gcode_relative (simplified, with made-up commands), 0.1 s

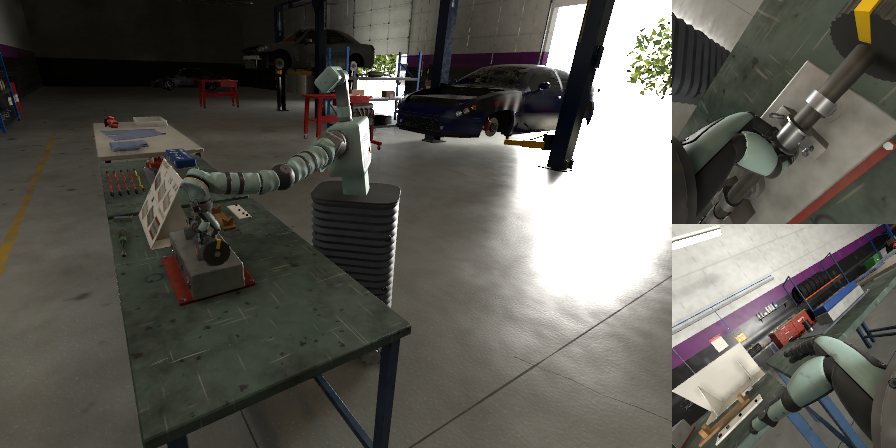R 403 -273 149, 21 98 -6, 98 -20 9, 81, tips 13 -10 103, 18 89 104, 3 90 105. L 375 734 140, 42 31 -85, 59 62 52, 0, tips 11 -38 101, 18 -41 103, 2 -42 102. Base. Camera -255 1703 666, 18 -91 -38, -98 -20 2

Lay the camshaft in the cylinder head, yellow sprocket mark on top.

T2 G91 G1 X-0.2 Y0.3 Z-2.7
